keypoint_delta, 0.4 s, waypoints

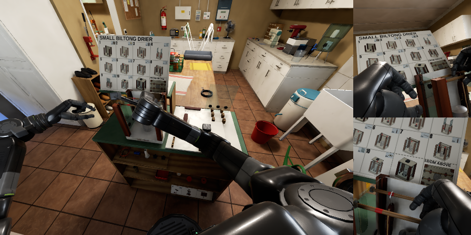R -177 345 462, -47 78 40, 21 -34 91, 23, tips 15 21 125, 15 74 126, 6 43 73, -10 40 65, -22 39 59. L -380 339 404, 73 56 38, -18 70 -69, 4, tips 15 -33 125, 15 -61 126, 6 -44 74, -10 -40 66, -21 -39 60. Base. Head -20 42. Camera 576, 0 67 74, 100 0 0

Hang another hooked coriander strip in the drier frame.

R503452500502500501501500501t500500500i500500500m500500500r500500500l500500500 L500500500501497503499503497i500500500m500500500r500500500l500500500 B500500500 E501500
